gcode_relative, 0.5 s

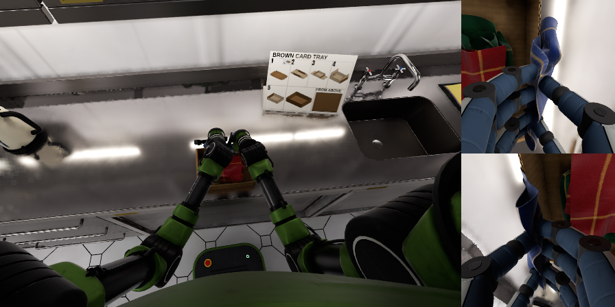R 579 -78 118, 41 32 -86, -91 14 -38, 0, tips 0 -8 146, 12 4 148, -12 5 148. L 582 -16 132, 39 4 -92, 92 -8 39, 0, tips 0 9 147, 12 -8 149, -12 -7 148. Base. Camera 98 -10 917, 48 -7 -88, -15 -99 0

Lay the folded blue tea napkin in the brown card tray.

T1 G91 G1 X-30.0 Y7.0 Z-12.1 A-3.5 B-4.2 C0.1 S0.0
T2 G91 G1 X-30.5 Y7.6 Z-16.3 A-3.5 B-4.2 C-0.1 S0.0
